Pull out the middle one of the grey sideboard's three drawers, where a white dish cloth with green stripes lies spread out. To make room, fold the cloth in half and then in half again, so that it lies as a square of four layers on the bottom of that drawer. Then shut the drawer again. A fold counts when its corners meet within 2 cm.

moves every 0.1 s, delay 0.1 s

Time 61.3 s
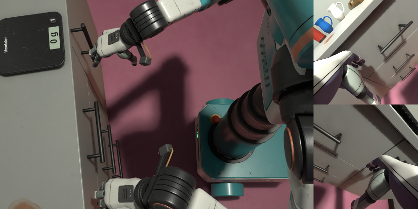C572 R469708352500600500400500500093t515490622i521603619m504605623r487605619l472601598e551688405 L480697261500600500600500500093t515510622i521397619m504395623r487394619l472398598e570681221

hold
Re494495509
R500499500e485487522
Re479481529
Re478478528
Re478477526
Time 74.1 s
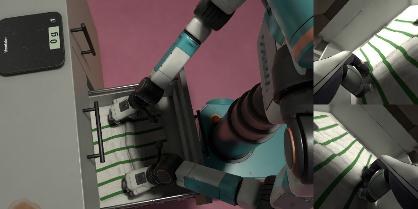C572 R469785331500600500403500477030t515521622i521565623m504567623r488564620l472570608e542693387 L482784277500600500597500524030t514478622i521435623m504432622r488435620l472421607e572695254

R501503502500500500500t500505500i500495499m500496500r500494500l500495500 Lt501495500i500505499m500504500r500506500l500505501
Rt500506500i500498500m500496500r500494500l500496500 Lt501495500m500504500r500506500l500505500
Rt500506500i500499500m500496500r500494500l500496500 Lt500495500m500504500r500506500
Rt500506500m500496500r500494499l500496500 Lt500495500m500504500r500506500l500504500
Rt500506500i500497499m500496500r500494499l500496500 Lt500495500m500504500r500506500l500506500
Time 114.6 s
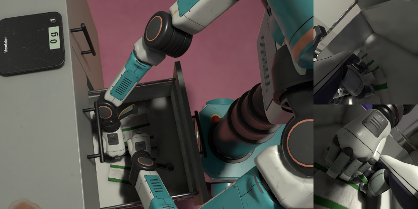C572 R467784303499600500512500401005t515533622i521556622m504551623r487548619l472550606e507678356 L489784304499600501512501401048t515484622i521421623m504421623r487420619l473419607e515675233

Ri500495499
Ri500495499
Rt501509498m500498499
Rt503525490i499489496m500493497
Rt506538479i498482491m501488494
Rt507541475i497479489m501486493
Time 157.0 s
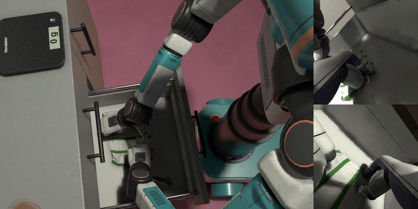C572 R461784320503600509401504485024t515528622i521569623m504568623r488563620l472565608e525690375 L489784295499600500502500400000t514458622i522447621m505448623r487452619l472450606e522676228

hold
R500495500499500500500
R499490501498500500500t501509497i500495499m500497499
R498488501498501499500t502523491i500487497m500493498
R496488500498501499500t504534483i500480494m500489496
R491491499498501499500t504529484i499482494m500490497r500499500l500499500
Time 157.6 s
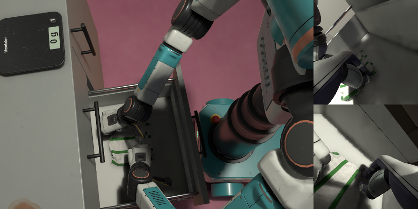C572 R461781320503600507401504486010t516538618i521563622m504564622r488563620l472565608e525689378 L489784294499600500502500400000t514458622i522447621m505448623r487452619l472450606e522676228

R491495500498501499500t498483508i500508502m500503502r499500500l501500500 L500500501
R495498500i500506502m500506504r500501500
Rl500501500
hold
Ri500499500
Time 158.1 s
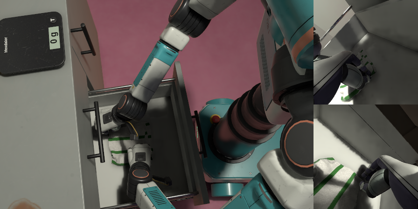C572 R458779320505600504401505487013t515534621i521564623m504563623r488564620l473565608e523688378 L489784295499600500502500400000t514458622i522447621m505448623r487452619l472450606e522676228

R500500499
R499499498
R494498498
R489498498499501500500 L500500500
R491498499
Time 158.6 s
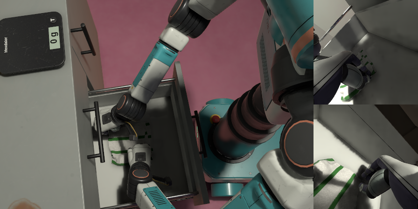C572 R456779319505600504401505487015t515532622i521563623m504563623r488564620l472566608e523688378 L489784295499600500502500400000t514458622i522447621m505448623r487452619l472450606e522676228

R496498499499500500500
hold
hold
R503506501
R505511502
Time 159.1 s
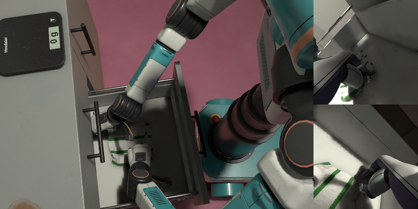C572 R454778319505600502401505487015t515532622i521563623m504563623r488564620l472566608e521688377 L489784295499600500502500400000t514458622i522447621m505448623r487452619l472450606e522676228

R505512502
R502510501
R501508500
R501505499
R501503500
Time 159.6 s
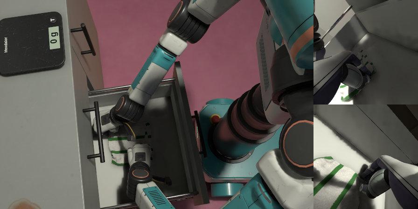C572 R455784319505600502401505487015t515532622i521563623m504563623r488564620l472566608e523688373 L489784295499600500502500400000t514458622i522447621m505448623r487452619l472450606e522676228

L500500500
hold
hold
R502500500t501502500i500501500m500498500r500497500l500499500
R503500500t501505500i500498500m500495500r500494500l500496500
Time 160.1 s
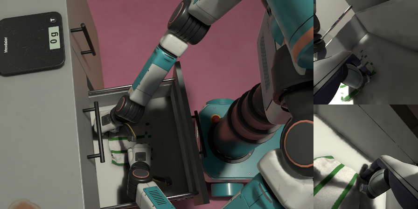C572 R456784319505600502401505487015t515532622i521563623m504562623r488564620l472566608e523688373 L489784295499600500502500400000t514458622i522447621m505448623r487452619l472450606e522676228

R504500501m500495500r500494500
R504500502t500504500i500497500m500495500r500494500l500496500
Rt500504500i500497499m500495500r500494500l500496500 L500500500
R502501501t500503500i500496499m500495500r500494500
Rt500504500i500499500m500494500r500494500l501496500
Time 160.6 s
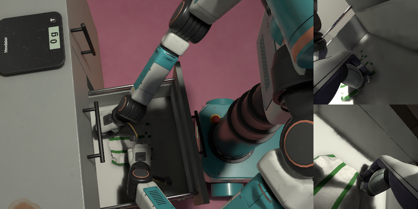C572 R457784320505600502401505487005t515538622i521560622m504556623r488555620l472560608e524689374 L489784295499600500502500400000t514458622i522447621m505448623r487452619l472450606e522676228

Rt500504500i500501500m500494499r500494499l501496500
Rt500504500m500494499l500496499
Rt500505499i500498499l500496499
Rt500501499i500496499l500496499
Ri501500500l500501500
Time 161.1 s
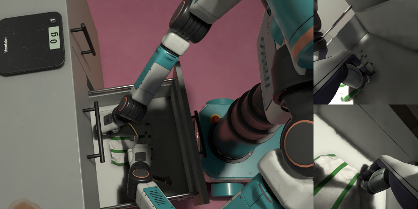C572 R457784320505600502401505487000t515540623i521558622m504551624r488547619l472553607e524689374 L489784295499600500502500400000t514458622i522447621m505448623r487452619l472450606e522676228

R501501500i500502501
hold
Rt499501500
Ri500497499l500501501
Ri500496499
hold
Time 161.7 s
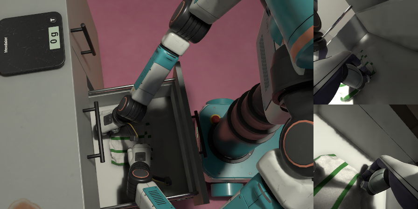C572 R457784319505600502401505487000t515539622i521557622m504550624r488547619l472555607e524689374 L489784295499600500502500400000t514458622i522447621m505448623r487452619l472450606e522676228

R500500500i500502501l500497499 L500500500
R500499501i500502501l500495499
R500497501i500498499
R501494500i500496499l500497499
R501491499i500498499
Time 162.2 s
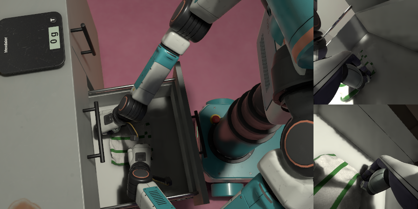C572 R458783320505600502401505487000t515539622i521556621m504549624r488547619l472551606e524689375 L489784295499600500502500400000t514458622i522447621m505448623r487452619l472450606e522676228

R501489499i500504501
R501489499i500501500 L500500500
R502491498i500504501
R502492498
hold
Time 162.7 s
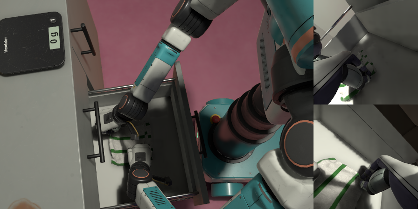C572 R458778319505600502401505487000t515539622i521558622m504549624r488547619l472550606e525689378 L489784295499600500502500400000t514458622i522447621m505448623r487452619l472450606e522676228

hold
hold
R504498500500501500500t501508497i500501500m500496498r500503500l500503501e499499503
R507497501500502500500t503524489i500492498m501492496
R509498501500503500500t505536478i499484494m502488493
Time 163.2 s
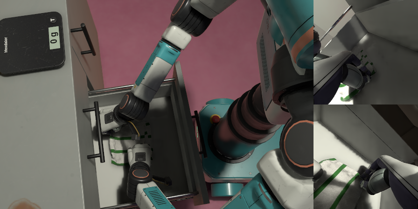C572 R460777319505600502401505488000t516542621i521560622m503549623r488549619l472551606e525689380 L489784295499600500502500400000t514458622i522447621m505448623r487452619l472450606e522676228

R510500501500504500500t505535475i499482493m502486492
R510501500500505500500i499481493
R509501500500504500500
R505500499500502500500t505534476r500499500l500499500
hold
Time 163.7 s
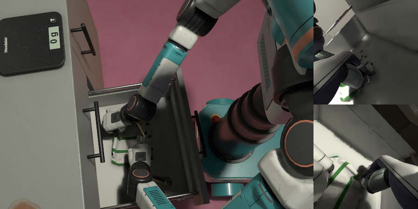C572 R465777319505600502400505495000t518546620i523559622m504549623r488550619l472553607e529690380 L489784295499600500502500400000t514458622i522447621m505448623r487452619l472450606e522676229

hold
R500500499t504535475i497480492r500498500l501498500
R499500499500500499500
R497502500499501492500
R494504501499501485500
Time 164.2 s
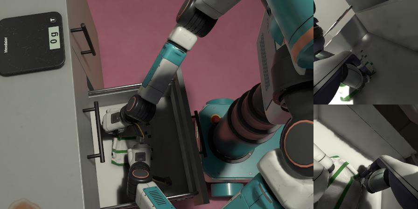C572 R464778319507600502400508496000t518546620i523559622m504549623r488548619l473550606e529690380 L489784295499600500502500400000t514458622i522447621m505448623r487452619l472450606e522676228

R494505502499501482500
R497506501498500482500
R499507500498500484500
R500507501499501486500
R500507500
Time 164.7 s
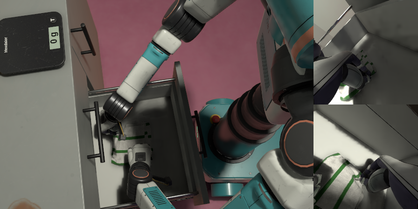C572 R463781319538593499408538496000t518547620i523559622m504548623r488548619l473550606e519687374 L489784295499600500502500400000t514458622i522447621m505448623r487452619l472450606e522676228

R500507500500500497500
R498505500
R495502501
R495501501
R495501500
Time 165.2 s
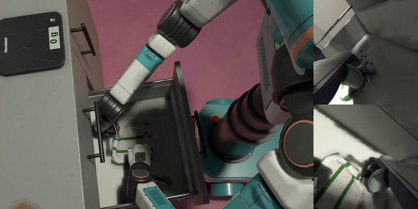C572 R462783320543590498410543496000t518547620i523559622m504548623r488548619l473550606e516685369 L489784295499600500502500400000t514458622i522447621m505448623r487452619l472450606e522676228

hold
L500500500
hold
L499500501
hold
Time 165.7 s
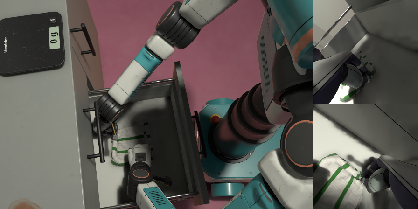C572 R461783319543590498410543496000t518547620i523559622m504548623r488548619l473550606e515684367 L489784295499600500502500400000t514458622i522447621m505448623r487452619l472450606e522676228

L500499500t506466479i498518492m500510495r500498501l499498501
L501498499t503487492i499504499m499498498r500493501l498491502
L501498499t501508499i500490502m500488499r500485501l499485502
L500498499t501516501i500487502m500488500r500485500l501487501
L500497499t502518502i499487502m500488500r501491499l501492500
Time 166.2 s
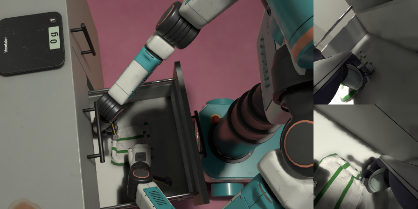C572 R461783319543590498410543496000t518547620i523559622m504548623r488548619l473550606e515684367 L489783294499600500502500400003t515459620i521441622m504440623r487441620l471438608e522676228

L500496499t500510501i499494500m500494500r501494499l501494500
L500492500500499501500t500503501i500499500m500498500
L501486500500498502500
L501484507500497502500t500499500
L500486517500495502500
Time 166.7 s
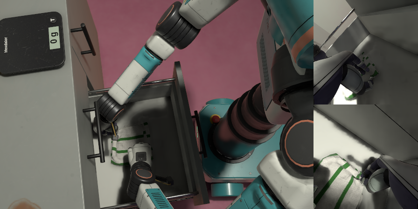C572 R461783319543590498410543496000t518547620i523559622m504548623r488548619l473550606e515684367 L489779294497600500504500400025t515473622i521433623m504432623r488433619l472430608e521673225

L496491529500495503500
L494496540500495503500
L493500545500495503500
L492502544500495503500
L491506535500496503500
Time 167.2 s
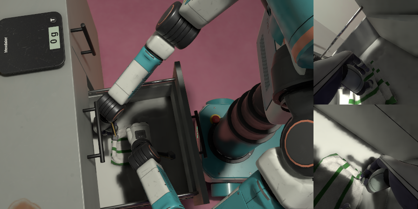C572 R461783319543590498410543496000t518547620i523559622m504548623r488548619l473550606e515684367 L486776313491600499514500401024t515472622i521433623m504432623r488433619l472430608e520677231

L490511524
L493510512499499501500
L496504504
hold
hold
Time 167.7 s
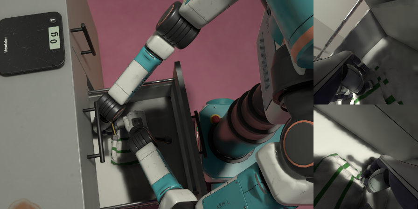C572 R461783320543590498410543497000t518547620i523559622m504548623r488548619l473550606e515684367 L483780322489599498517499401024t515472622i521433623m504432623r488433619l472430608e521683242

L500499500
hold
L500501500
L499505502
L498508503
